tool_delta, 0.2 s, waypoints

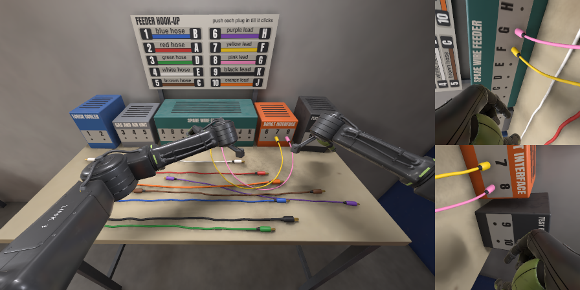R 425 389 489, 71 71 2, -2 -1 100, 15, tips 15 26 125, 15 68 125, 7 44 74, -10 40 66, -21 39 60. L -107 407 486, -71 71 1, -1 0 -100, 15, tips 15 -26 125, 15 -69 125, 6 -43 74, -10 -40 66, -21 -39 60. Base. Camera 515, 0 62 79, 100 0 0

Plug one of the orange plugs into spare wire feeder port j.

R500500499500500500499t500500500i501500500m500500500r500500500l500500500 L500500500500500500499t500500500i500500500m500500500r500500500l500500499 B487547499
